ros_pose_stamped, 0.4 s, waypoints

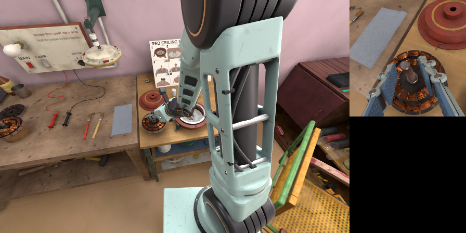R 459 225 114, 47 52 -72, 74 -67 0, 40. Base. Camera -4 132 670, 62 -2 -78, -4 -100 0
pose: {position: {x: 0.4594, y: 0.2254, z: 0.1145}, orientation: {x: -0.848, y: -0.373, z: -0.343, w: 0.153}}
gripper: {position: 0.0399}
base: {forward: 0.0000, left: 0.0000, turn_left: 0.000}

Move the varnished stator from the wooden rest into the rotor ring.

pose: {position: {x: 0.4588, y: 0.2250, z: 0.1143}, orientation: {x: -0.849, y: -0.373, z: -0.343, w: 0.153}}
gripper: {position: 0.0009}
base: {forward: -0.0001, left: 0.0001, turn_left: 0.000}
